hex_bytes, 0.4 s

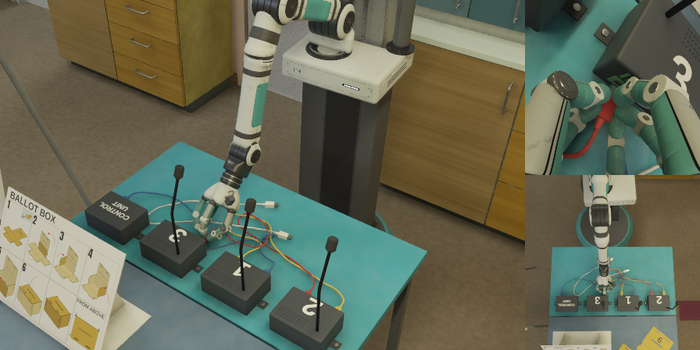R -162 1234 1273, -43 70 -57, -69 15 70, 15, tips 0 -16 143, 13 -4 142, 5 10 142, -8 18 145, -15 -10 144. Base. Camera 2053, 0 63 78, 100 1 0

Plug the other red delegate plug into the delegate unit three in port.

85E7DE800800800800FFF8008DE7846D586373E75971174A8B370A739923865740804800800
